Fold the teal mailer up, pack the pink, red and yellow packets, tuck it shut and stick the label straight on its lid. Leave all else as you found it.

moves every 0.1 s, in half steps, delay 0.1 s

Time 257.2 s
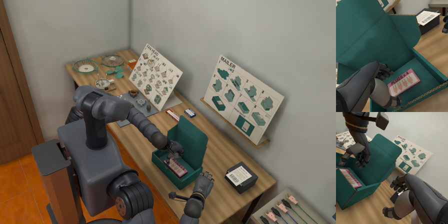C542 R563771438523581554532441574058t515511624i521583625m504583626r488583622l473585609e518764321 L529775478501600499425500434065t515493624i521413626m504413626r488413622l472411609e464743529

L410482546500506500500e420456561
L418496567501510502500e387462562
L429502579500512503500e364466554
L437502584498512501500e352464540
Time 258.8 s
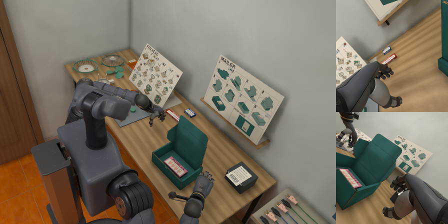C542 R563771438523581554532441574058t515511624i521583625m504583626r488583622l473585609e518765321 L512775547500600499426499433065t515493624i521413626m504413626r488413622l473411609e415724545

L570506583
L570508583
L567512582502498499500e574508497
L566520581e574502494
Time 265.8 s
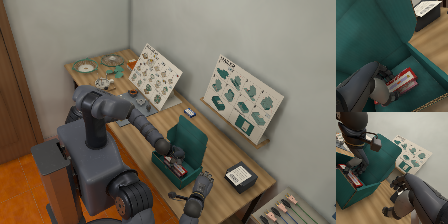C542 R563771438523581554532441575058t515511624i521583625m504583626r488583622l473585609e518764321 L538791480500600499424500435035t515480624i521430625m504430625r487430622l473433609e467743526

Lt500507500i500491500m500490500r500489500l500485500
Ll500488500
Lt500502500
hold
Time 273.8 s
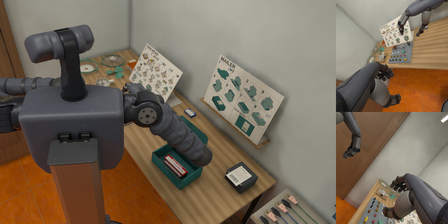C542 R463720527459581543444441558058t515511624i521583625m504583626r488583622l473585609e552714439 L414719497500600500478500402053t515487624i521420625m504419625r487419622l473417610e328680467

B498500555
B499500549
B499500543
R501500502 B499500535
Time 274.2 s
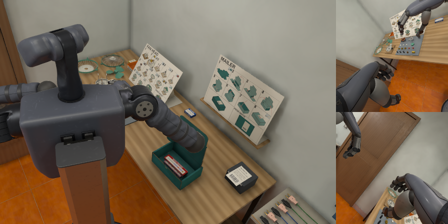C542 R443720528453581535435441548058t515511624i521583625m504583626r488583622l473585609e546714454 L400719490500600500495500400053t515487624i521420625m504419625r487419622l473417610e320680448

R503500500 L501500502 B499500528
B499500521
B500500514
R503500500 L503498500 B500500506
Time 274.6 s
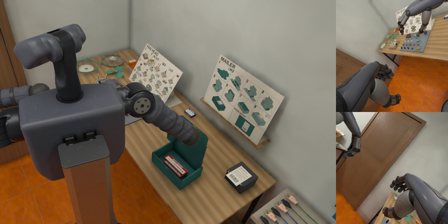C542 R436720528451581533433441545058t515511624i521583625m504583626r488583622l473585609e543714461 L395719487500600500500500400053t515487624i521420625m504419625r487419622l473417610e317681440

B502500501
B507500499
B514500499
B521500499
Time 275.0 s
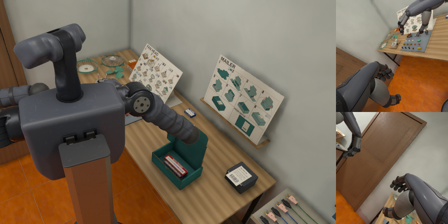C542 R435720530451581533433441544058t515511624i521583625m504583626r488583622l473585609e541714464 L394719490500600501501501400053t515487624i521420625m504419625r487419622l473417610e316680443

B527500499
B533500498
B539500498
B544500498
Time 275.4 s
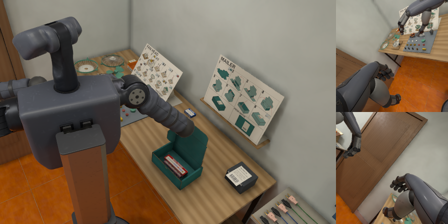C542 R429720543451581533433441545058t515511624i521583625m504583626r488583622l473585609e535714477 L388719503500600501500501400053t515487624i521420625m504419625r487419622l473417610e310680455

B549500498
B553500498
B558500498
B562500498
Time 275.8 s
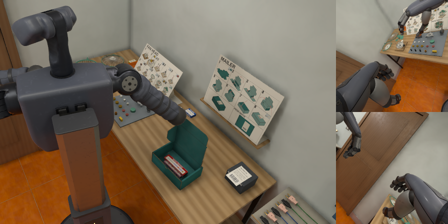C542 R420720564451581533433441545058t515511624i521583625m504583626r488583622l473585609e526714497 L379719524500600501500501400053t515487624i521420625m504419625r487419622l473417610e301680477

B565500498
B567500498
B570500498
B572500498
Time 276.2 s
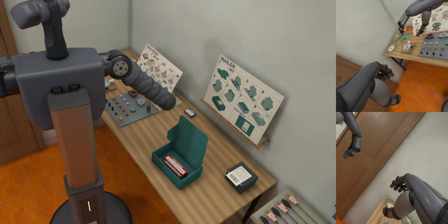C542 R407720594451581533433441545058t515511624i521583625m504583626r488583622l473585609e514714523 L366719554500600500499500400053t515487624i521420625m504419625r487419622l473417610e289680504

B573500499
B573500499
B573500498
B572500498
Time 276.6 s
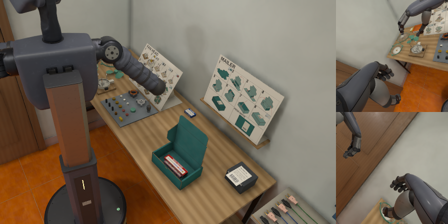C542 R396720620451581533433441546058t515511624i521583625m504583626r488583622l473585609e501714552 L354719580500600500499500400053t515487624i521420625m504419625r487419622l473417610e276680534

B571500498
B570500498
B567500498
B564500498
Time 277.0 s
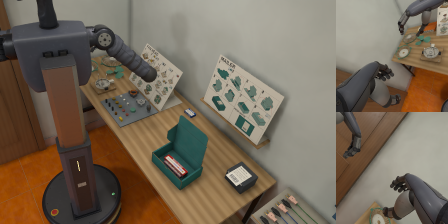C542 R384720648452581534434441546058t515511624i521583625m504583626r488583622l473585609e489714579 L342719608500600500498500400053t515487624i521420625m504419625r487419622l473417610e263680562

L500500497 B561500499
B557500499
B553500499
B548500499
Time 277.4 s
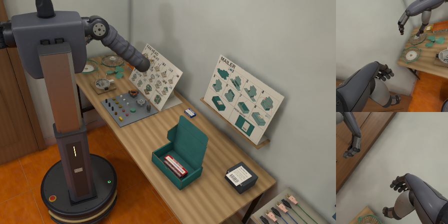C542 R374720671452581534434441546058t515511624i521583625m504583626r488583622l473585609e479714602 L332719631500600500498500400053t515487624i521420625m504419625r487419622l473417610e253681585

B543500499
B537500499
B531500499
B525500499
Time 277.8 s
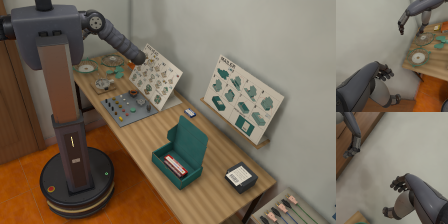C542 R367720688452581534434441546058t515511624i521583625m504583626r488583622l473585609e472714617 L325719648500600500498500400053t515487624i521420625m504419625r487419622l473417610e247681601

B520500499
B513500500
B506500500
hold
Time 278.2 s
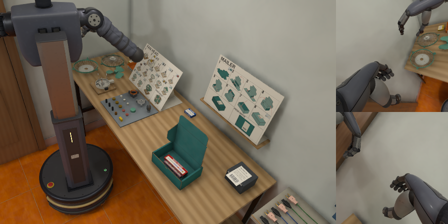C542 R366720692452581534434441547058t515511624i521583625m504583626r488583622l473585609e470714622 L323719653500600500497500400053t515487624i521420625m504419625r487419622l473417610e244681607

hold
hold
hold
hold
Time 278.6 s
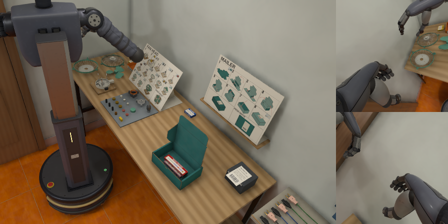C542 R366720691452581534434441547058t515511624i521583625m504583626r488583622l473585609e470714622 L324719652500600500498500400053t515487624i521420625m504419625r487419622l473417610e244681607

hold
hold
hold
R522510511494514499500t500495500i500505500m500505499r500505500l500505500
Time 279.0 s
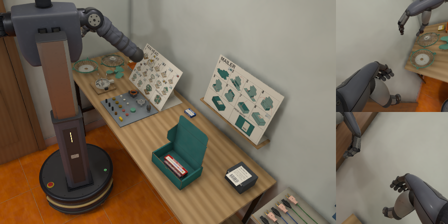C542 R366720691452581534434441546058t515511624i521583625m504583626r488583622l473585609e470714622 L324719652500600500498500400053t515487624i521420625m504419625r487419622l473417610e244681607

R545524522489530495500t500487500i500513500m500513499r500513500l500509498
R553528526487536495500l500508498
R553526526487536495500m500508500l500506498
R553528526488536494500
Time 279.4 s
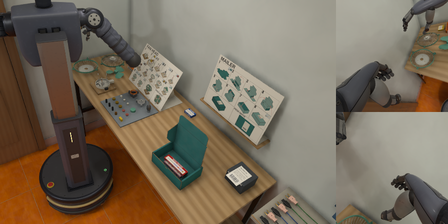C542 R377725697463585537446448566082t515498625i521595626m504595625r488596622l473595607e465720612 L323719652500600500498500400053t515487624i521420625m504419625r487419622l473417610e244681607

R554528528488536494500
R554528528487536495500
R554528528487536495500
R552526529488536494500
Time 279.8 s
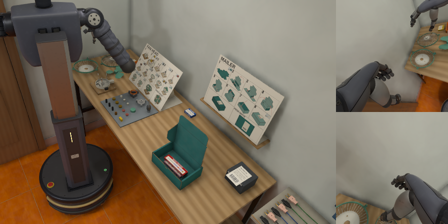C542 R389732703476590536465457583084t515497624i521596625m504596625r488596622l473596607e457726606 L323719652500600500498500400053t515487624i521420625m504419625r487419622l473417610e244681607

R552526529488536494500
R551528528488536494500
R552526529489536495500
R552526529488536496500
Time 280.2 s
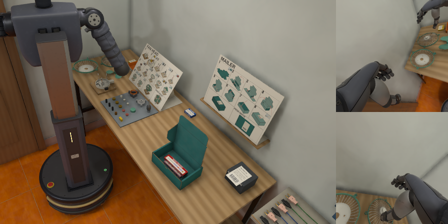C542 R401738709488594533487466593084t515497624i521596625m504596625r488596622l473596607e448731606 L323719652500600500498500400053t515487624i521420625m504419625r487419622l473417610e244681607

R552528529487536495500
R552528529488536494500
R552528529488534494500
R554528528487534495500
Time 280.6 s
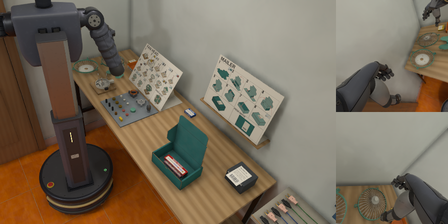C542 R413744715499597525512475596084t515497624i521596625m504596625r488596622l473596607e441734611 L323719652500600500498500400053t515487624i521420625m504419625r487419622l473417610e244681607

R554526528487536495500
R552526529488536494500
R553530531488534494500
R556540534487532495500
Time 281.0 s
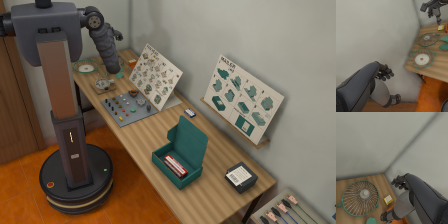C542 R427752722509599513539485591084t515497624i521596625m504596625r488596622l473596607e434735619 L323719652500600500498500400053t515487624i521420625m504419625r487419622l473417610e244681607

R556550539487530495500
R559564542488526496500
R560574543486524498500
R559580546486522498500
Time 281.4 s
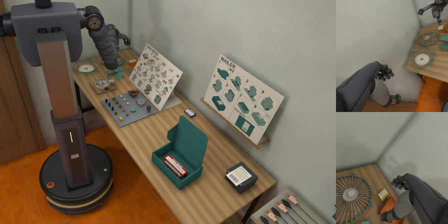C542 R438764729512599501554493584084t515498624i521596625m504596625r488596622l473596607e431734629 L323719652500600500498500400053t515487624i521420625m504419625r487419622l473417610e244681607

R559580546489522498500
R559580546489522498500
R557574543489520498500
R536546526493512497500
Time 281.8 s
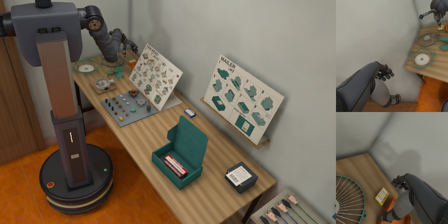C542 R451782739512599489567500574084t515498624i521596625m504596625r488596622l473596607e429728645 L323719652500600500498500400053t515487624i521420625m504419625r487419622l473417610e244681607

hold
hold
hold
hold
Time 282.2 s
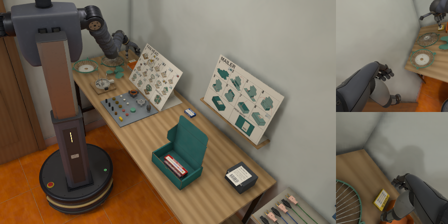C542 R452783739513598488568500573084t515498624i521596625m504596625r488596622l473596607e429727646 L323719652500600500498500400053t515487624i521420625m504419625r487419622l473417610e244681607

hold
R502542503t500508500i500492500m500492500r500492500l500492503
R501576502t500512500i500488500m500488500r500488500l500489502
R500566500t500511500i500489500m500488500r500489500l500488502
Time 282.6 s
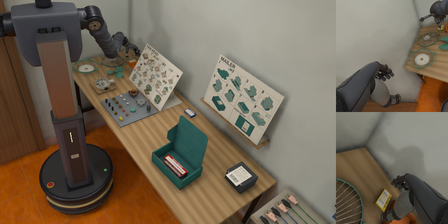C542 R453792740513598488568500573070t515504625i521589626m504589625r488589622l473589609e428726648 L323719652500600500498500400053t515487624i521420625m504419625r487419622l473417610e244681607

R500534500i500496500m500498500r500495500l499497500
R502512499t501507500i500496500m500498500r500495500l499498500
R500504497t501508500i500496500m500498500r500495500l500498500
Rt501509500i500495500m500496500
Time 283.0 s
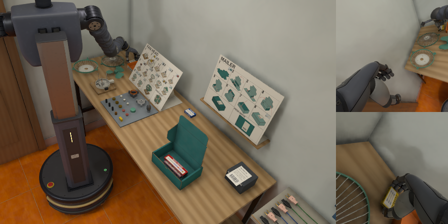C542 R453796740513598488568500573059t515511625i521584626m504584625r488581622l472583609e427726650 L323719652500600500498500400053t515487624i521420625m504419625r487419622l473417610e244681607

R500500500t500510499i500492499m500496499r500497500l500497500
Rt500511499i500491499m500496499r500497500
Rt500512498i499490499m500496499l500498500
Rt501515499i499490500m500495500r500498500l500498500
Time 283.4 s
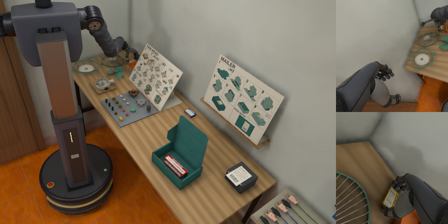C542 R453796740513598488568500573056t515512625i521583626m504582625r488578622l473579609e427726649 L323719652500600500498500400053t515487624i521420625m504419625r487419622l473417610e244681607

Rt501516499i499489500
Rt501518498i500488499r500498499
Rt501519497m500495499r500498499l500499500
Rt501520497i500487499m500494499
Rt501521497
R500496500t501520497
R500476500t501518498i499488499
R500454500t501517498m500495499
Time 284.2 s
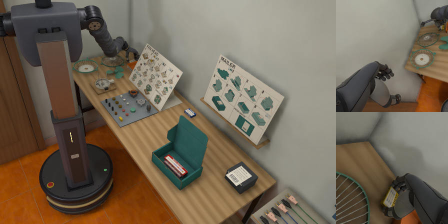C542 R453796740513598488568500573056t515512624i521583626m504582625r488576621l473578609e427726649 L323719652500600500498500400053t515487624i521420625m504419625r487419622l473417610e244681607

R499444498t501516498i499489499r500500501
R495440496500498500500t501515498i500489499e514506485
R475432481506490501500
R452422463511482502500r500499500
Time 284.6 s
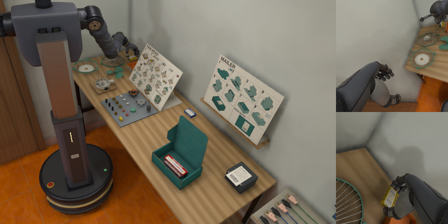C542 R450781739513599491566498575056t515512624i521583626m504582625r488576622l473578609e430729643 L323719652500600500498500400053t515487624i521420625m504419625r487419622l473417610e244681607

R439418452512480504500i500490499
R438416450514478502500
R438418453513478501500
R438422453511478502500
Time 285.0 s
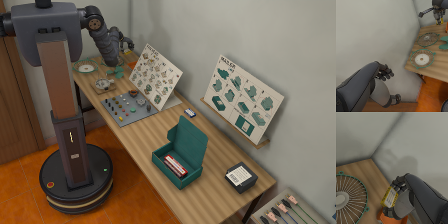C542 R439765730513599502555491583056t515512624i521583625m504581625r488576622l473578609e431734628 L323719652500600500498500400053t515487624i521420625m504419625r487419622l473417610e244681607

R441430458511474502500
R441442461510470500500e520502462
R442456463507466500500t501514499m501496499
R446466465507464500500
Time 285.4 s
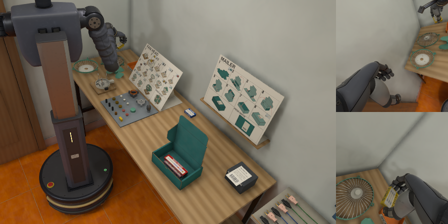C542 R426751721511599513537484592056t515512624i521583625m504581625r488576622l473578609e435735619 L323719652500600500498500400053t515487624i521420625m504419625r487419622l473417610e244680607

R447470469506462501500
R447470469504462499500t501515498
R447470469506462498500
R447472469506462498500
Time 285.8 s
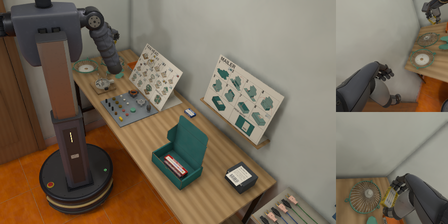C542 R414744714507598520510480597056t515511624i522582625m504581625r488575622l473578609e440734614 L323719652500600500498500400053t515487624i521420625m504419625r487419622l473417610e244681607

R447470469507462500500
R445470467507462500500
R448472468506462498500
R448472468504462499500
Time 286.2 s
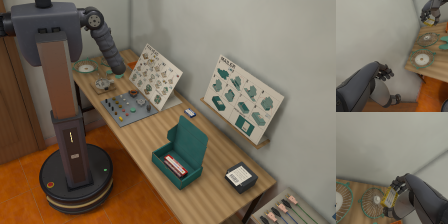C542 R402737708502596526481474595056t515511624i522582625m504581625r488575622l473578609e447731612 L323719652500600500498500400053t515487624i521420625m504419625r487419622l473417610e244681607

R448470471504462499500
R448470471506462498500
R447470469507462500500t502514499i499491499
R447470469506462501500
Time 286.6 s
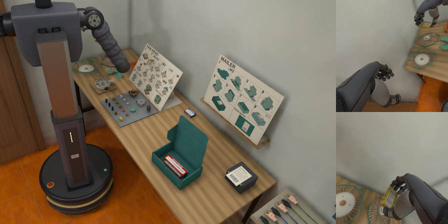C542 R390731701496595530455471584056t515511624i522582625m504581625r488575622l473578609e453728615 L323719652500600500498500400053t515487624i521420625m504419625r487419622l473417610e244681607

R448470468506462498500
R448470468506462498500
R448470471507462500500
R448470471506462501500
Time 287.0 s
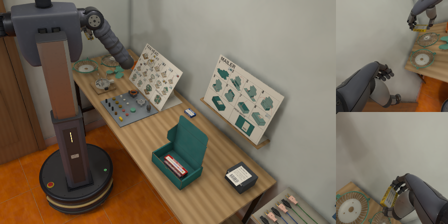C542 R378724694488594532433468567056t515511624i521583625m504581625r488575622l473578609e457724622 L323719652500600500498500400053t515487624i521420625m504419625r487419622l473417610e244680607

R448470471504462499500
R452472473506464498500
R470484482504478499500
R488494494
